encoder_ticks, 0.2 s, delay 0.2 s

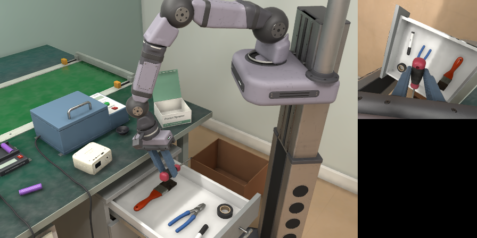R joints -13 70 91 11 37 -57, 380 106 732, -33 4 -94, 82 -49 -30, 33. Torso joints 885. Camera 405 1030 1512, -6 -85 -52, -100 7 0
1899,2849,3086,2169,2470,1402,33,885

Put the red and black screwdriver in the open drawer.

1797,3054,2908,1937,2440,1775,0,885
